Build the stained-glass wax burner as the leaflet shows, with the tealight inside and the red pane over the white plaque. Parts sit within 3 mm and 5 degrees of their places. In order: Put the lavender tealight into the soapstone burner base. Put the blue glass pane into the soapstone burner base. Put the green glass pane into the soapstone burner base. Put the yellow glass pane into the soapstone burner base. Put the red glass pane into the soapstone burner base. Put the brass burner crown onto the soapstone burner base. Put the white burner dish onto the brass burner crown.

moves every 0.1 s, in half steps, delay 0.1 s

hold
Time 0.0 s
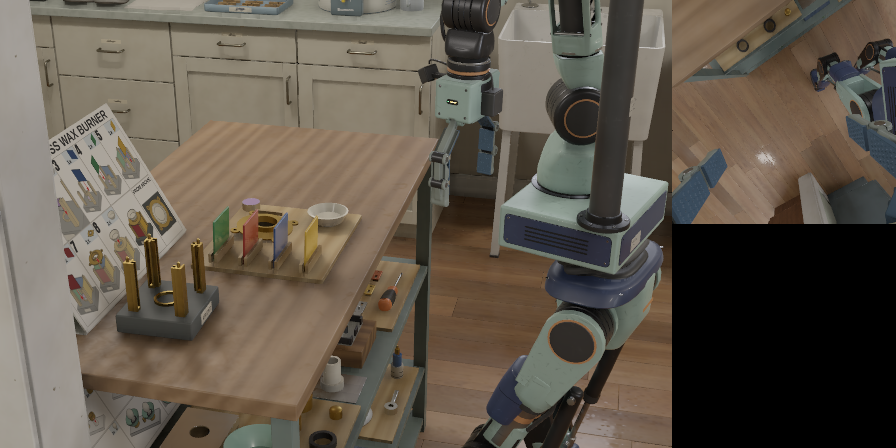C525 R546652609499600500555501583138e593557680

hold
hold
Re489502508
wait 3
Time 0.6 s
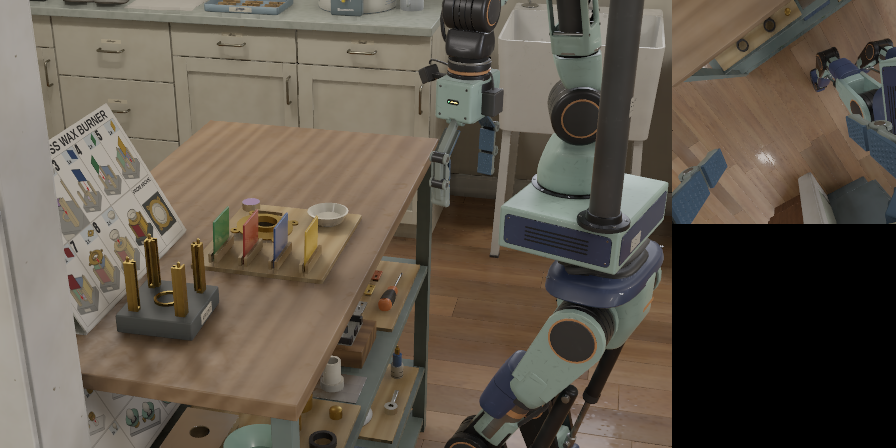C525 R546652609499600500556501583138e592558681

hold
B501503500
B502508500
B503514500
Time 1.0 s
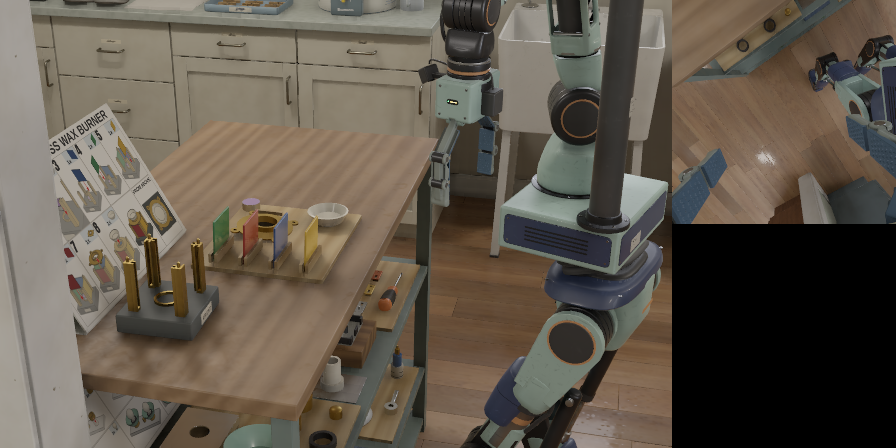C525 R546652609499600500555501583138e592558681

B504519500
B505524500
B505528500
B506531500
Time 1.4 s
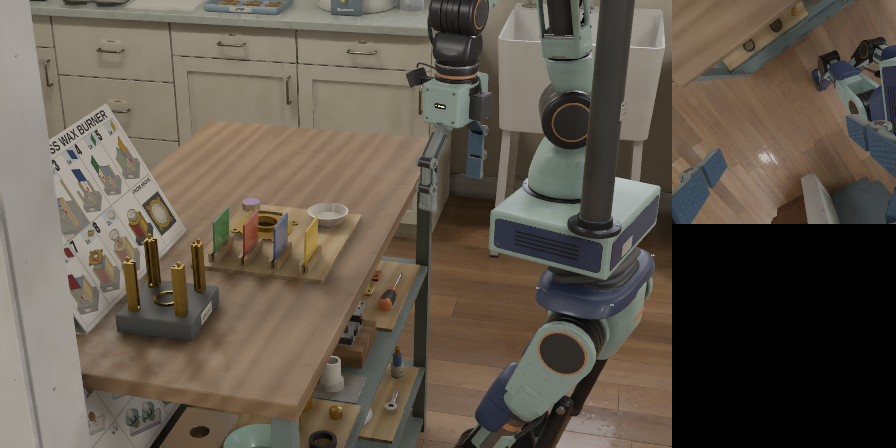C525 R540652603499600500555501583138e586558675

B507533500
B507535500
B507536500
B508535500
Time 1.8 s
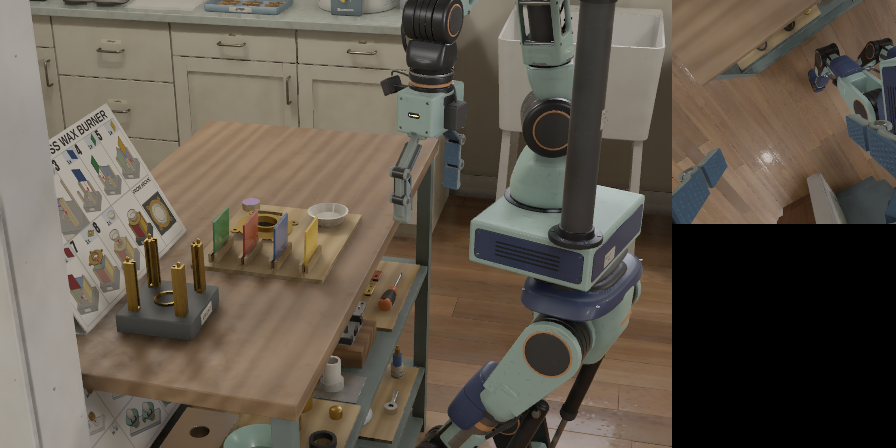C525 R530652593499600500555501583138e575558665

B508534499
B507532499
B505528500
B505524500
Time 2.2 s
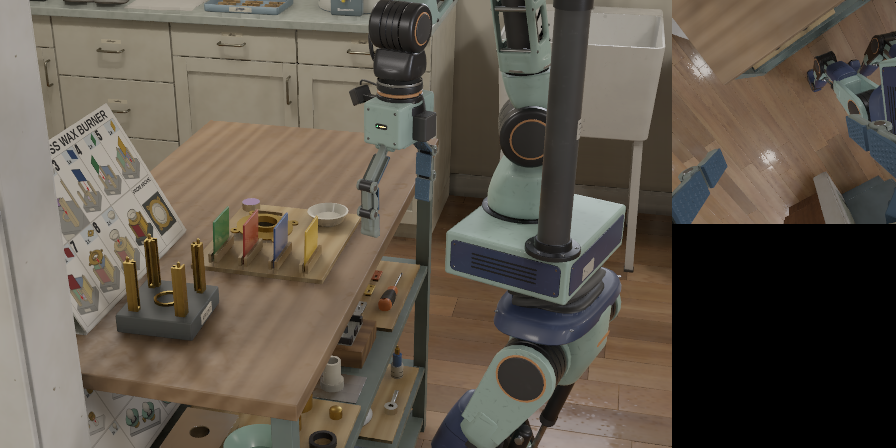C525 R517652581499600500556501583138e562558652

B504520500
B503516500
B502510500
B501505500
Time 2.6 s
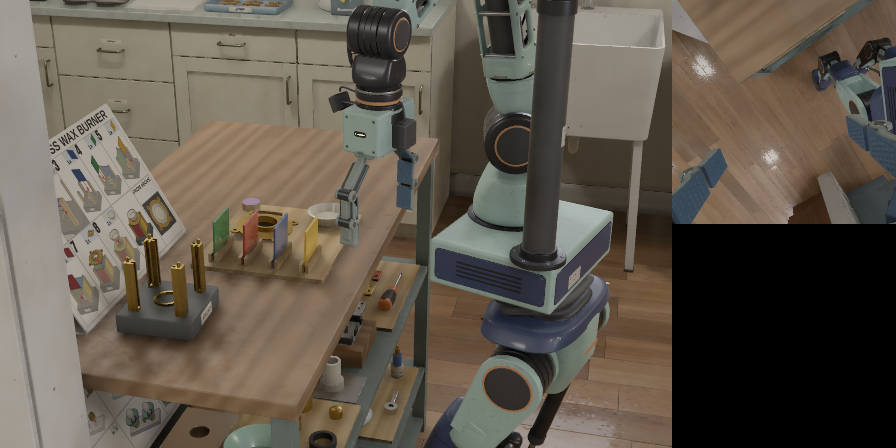C525 R511652575499600500556501583138e557558647

hold
hold
hold
hold
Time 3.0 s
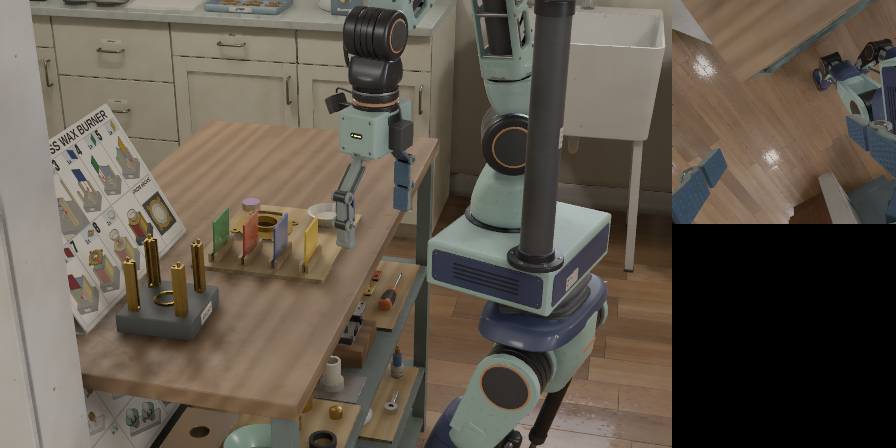C525 R511652575499600500556501583138e557558646

Re484502510
Re471504518
Re470506521
Re468508521
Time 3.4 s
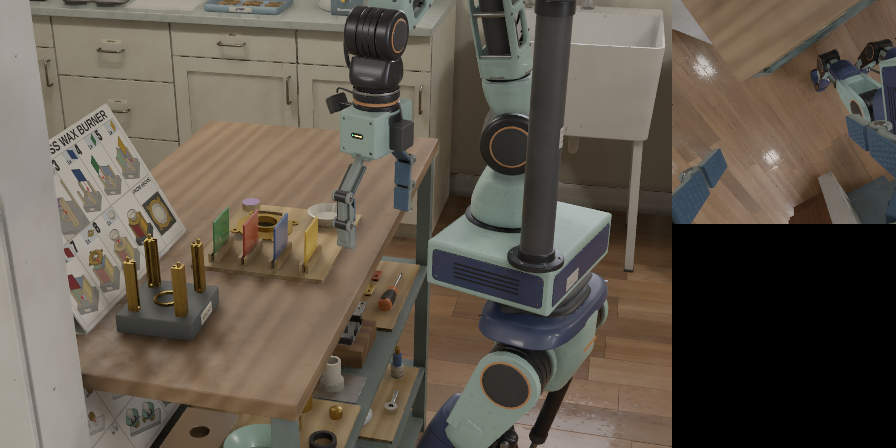C525 R511652575499600500556501583138e554558648

Re460510523
R498502509500500500460e468508525
R490506531500504500460e499500523
R482510553500508500460e524494526
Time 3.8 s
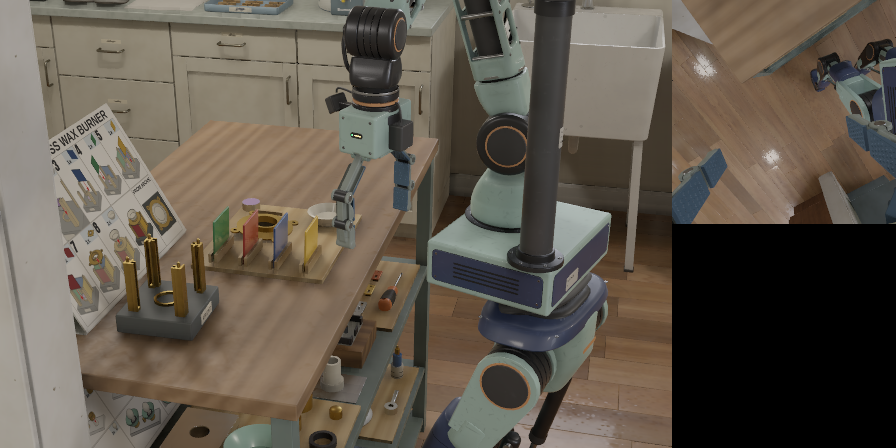C525 R510652575499600500556501583138e546560653

R474514573500510500460e512500547
R469516588500512500460e497508566
R464516601500514498460e499512574
R461518610502516500468e512510567
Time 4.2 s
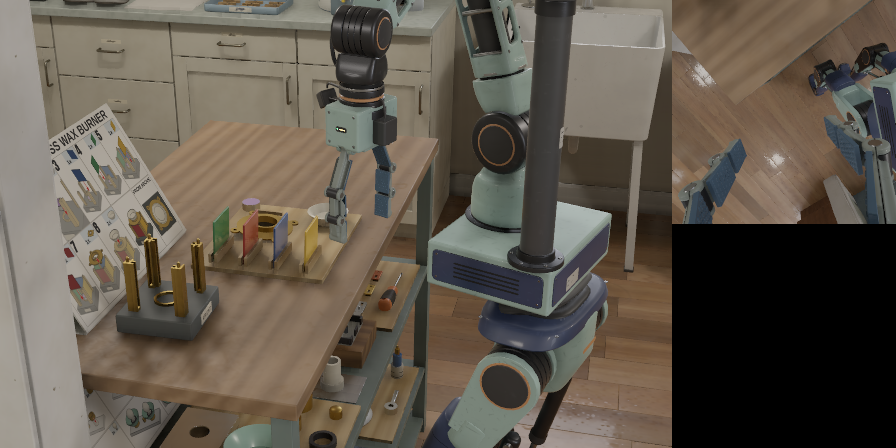C525 R505655590499600499562501579092e549560664

R460520612502516500500e517510562
R462522612502516500500e514514560
R460522614502516500500e513516561
R460520612502516500500e513516552
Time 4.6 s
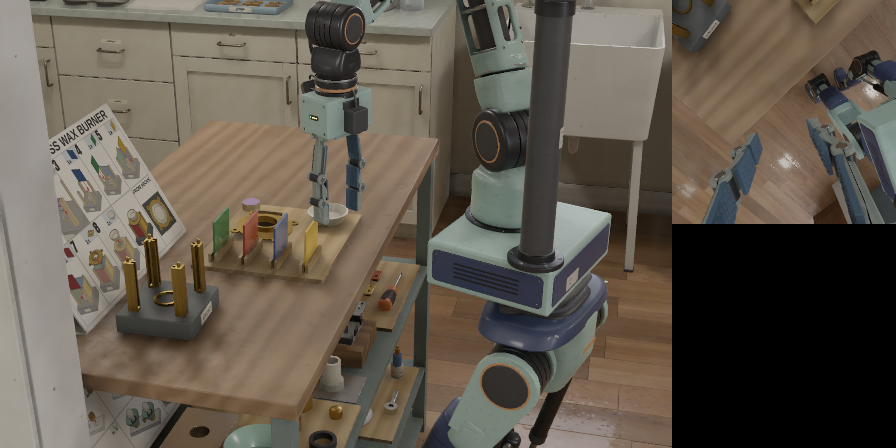C525 R496659615499600499571501571060e551563679

R459520610502516500500e515516544
R460522612502518500500e514516540
R460520612502518500500e510514537
R458520613502516502500e507516535
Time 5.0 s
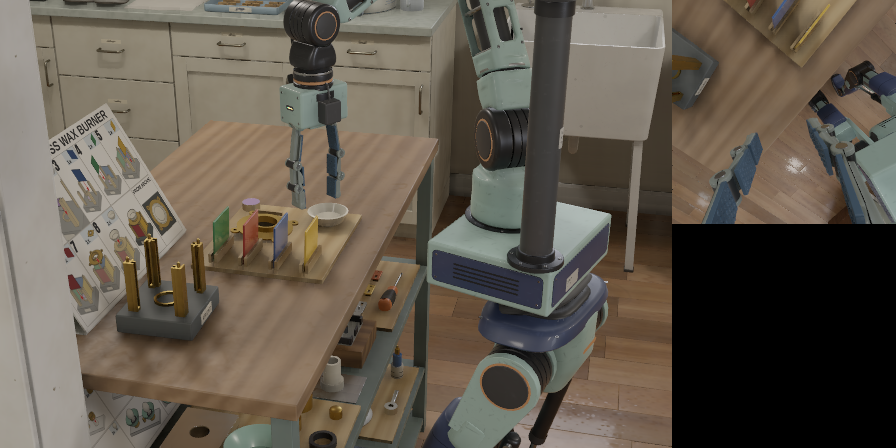C525 R487664639500600499579501561060e554567691

R458520613502516502500e503518534
R458520613502516502500e499520533
R459520610502516502500e494522532
R460522612502516500500e490526533
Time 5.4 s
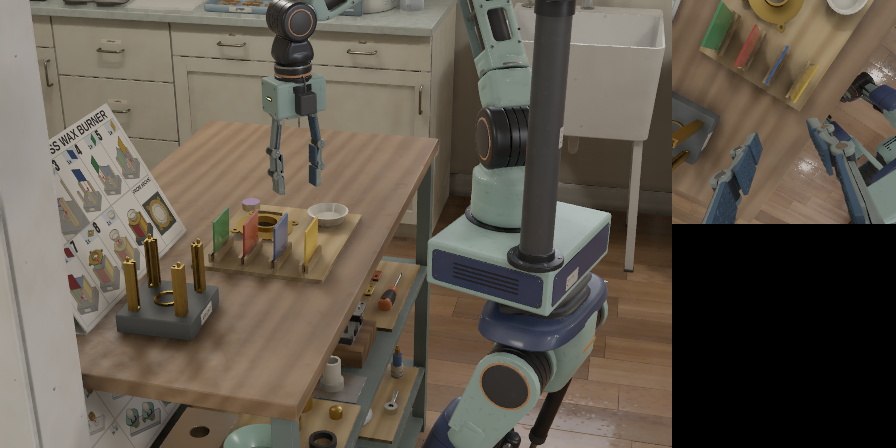C525 R478668664500600499586501551060e555572700

R458520613502516500500e486528533
R456520615502516502500e483532534
R458520613502516502500e481534535
R460520612502516502500e476536533
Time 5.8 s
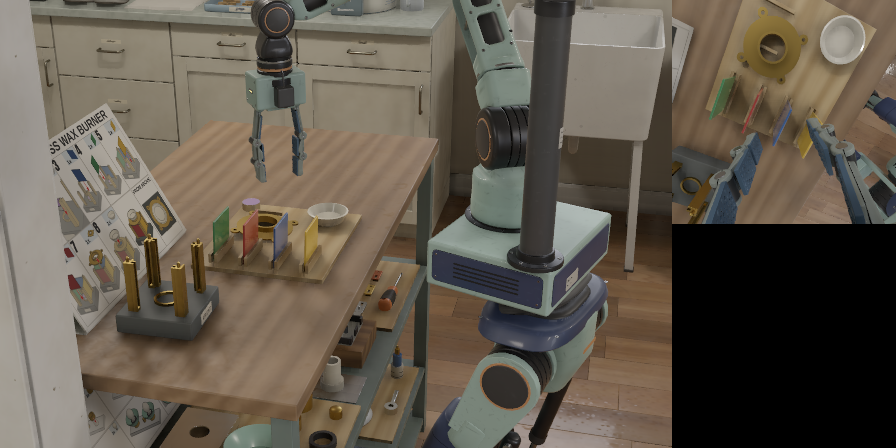C525 R469673689500600499592500540060e552579708

R456520613502516502500e474540532
R456522613502516502500e470544531
R458522613502516502500e465548530
R458522613502516502500e462550526
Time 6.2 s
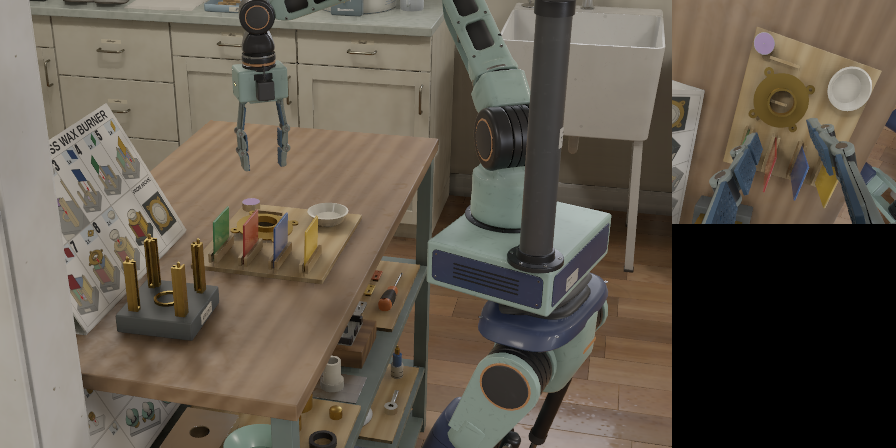C525 R460677714500600499596500529060e546588716

R460540602502516502500e458554525
R465560589502514502500e460560525
R477574558502508502500e469552519
R487578527e480540514
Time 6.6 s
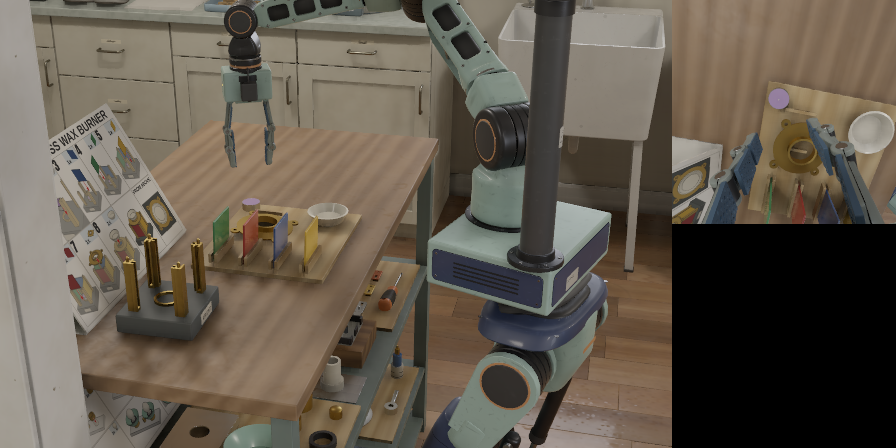C525 R452687737500600499598500517060e537601722

R493562506e490526510
R498542498e495516507
R500520500
hold
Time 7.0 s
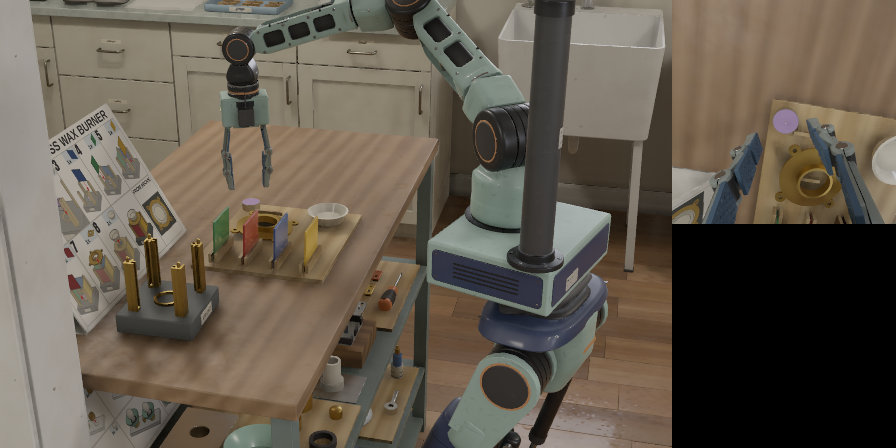C525 R450700740500600500599500516060e535608725

hold
hold
R500500498
R500502498
R500512502500502500500
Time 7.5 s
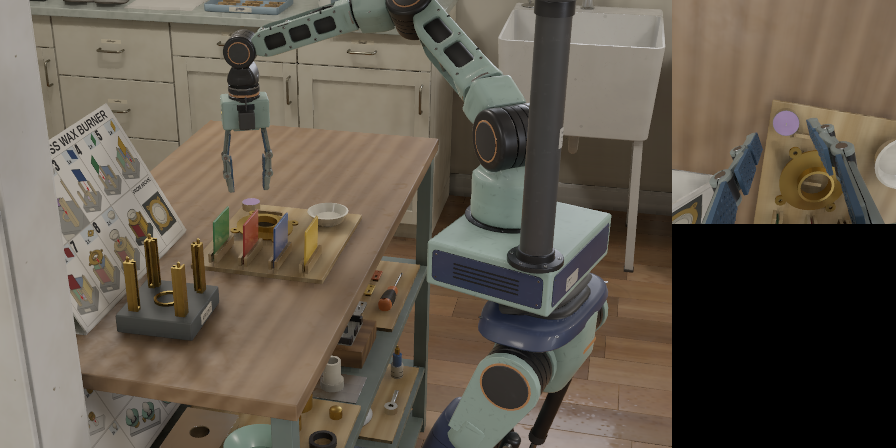C525 R450701740499600500599500516060e535608725

R503524505
R503532505
R503532505500500498487
R502526502
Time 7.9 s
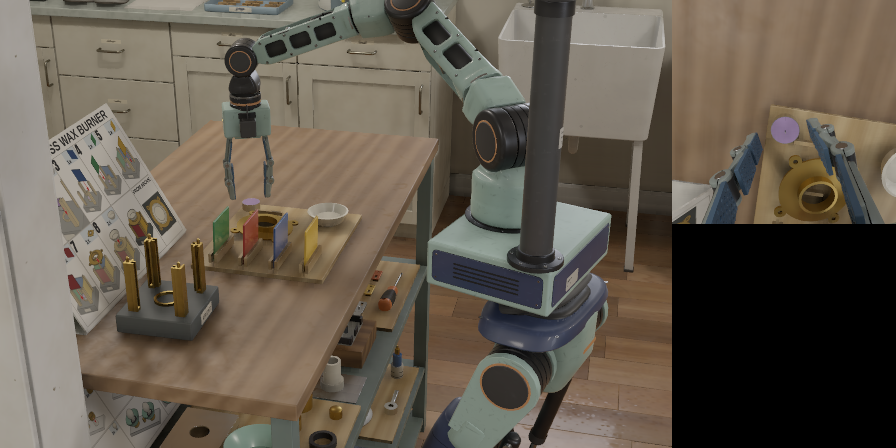C525 R451706741500600500599500516060e534610726

R500520500
R500510500
hold
hold
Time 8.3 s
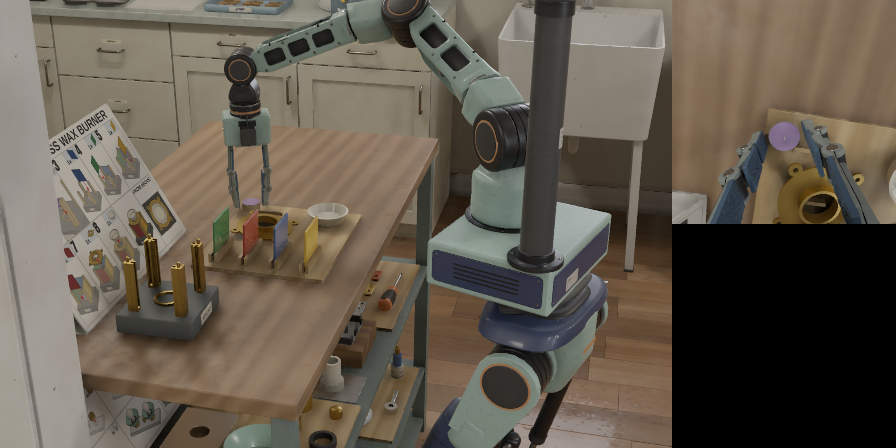C525 R451710741501600500599499516047e533612726

R500500502500500500484
hold
hold
hold
hold
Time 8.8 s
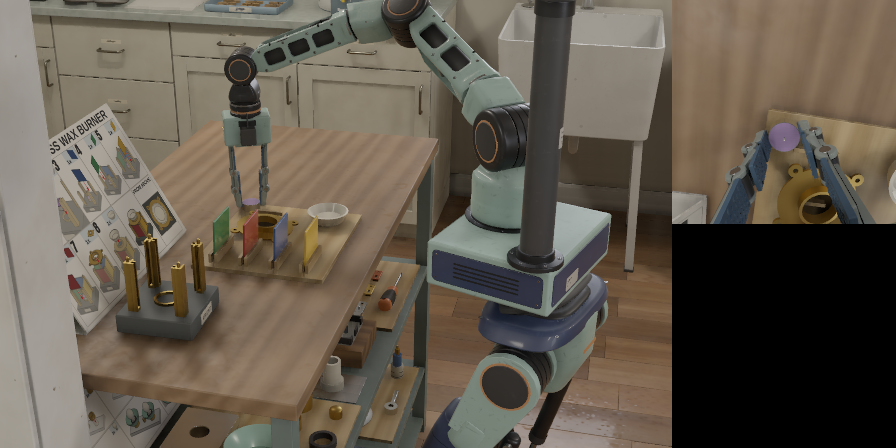C525 R451710742501600500599499516037e533613726

hold
R500500500500500502492
hold
R500500500500500500500
hold
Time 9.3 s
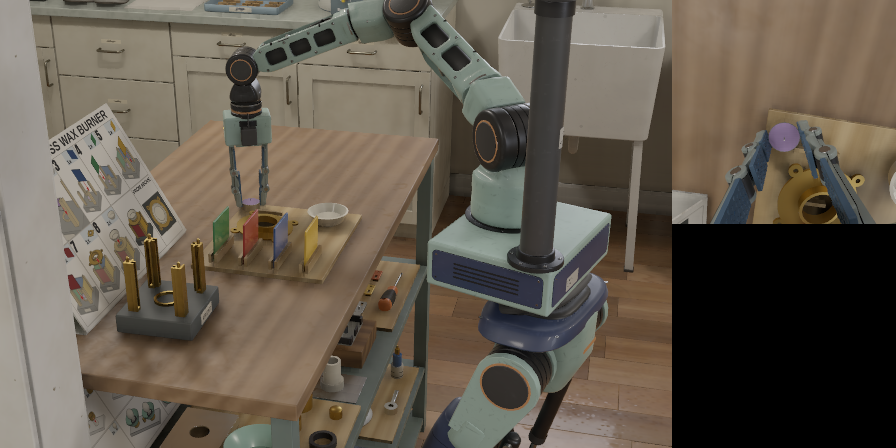C525 R451710742500600500599500516037e534612726

hold
hold
hold
R500476500
R500446500e509478494
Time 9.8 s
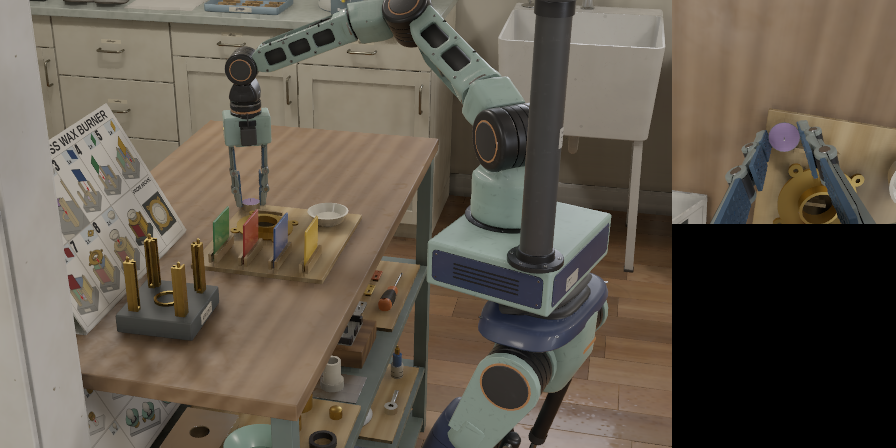C525 R451710742500600500599500516037e533612726

R500412500e512466489
R499392496e510456482
R496384480500502498500e505452474
R490392459500504498500e497452468
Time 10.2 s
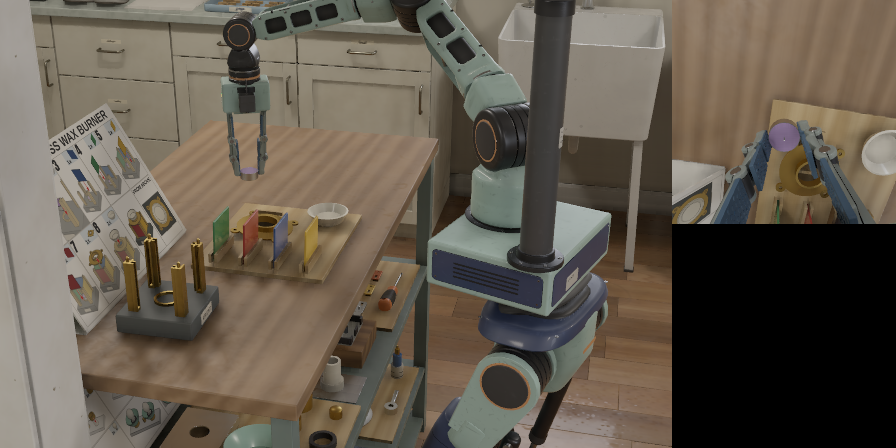C525 R451689741500600500599500515037e536605724

R481418426500508498500e490456463
R473450397500510498500e482464461
R470478384500512500500e476470462
R469494378500512500500e472476463
